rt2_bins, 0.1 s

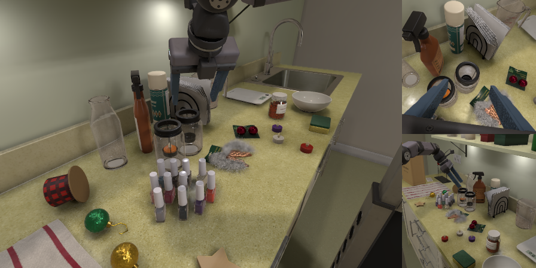R 264 -600 206, -39 -45 -81, -75 66 -1, 89. Camera 682 -297 388, -72 -49 -49, -56 83 -1

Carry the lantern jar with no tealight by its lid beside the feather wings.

0 128 126 128 127 128 129 78
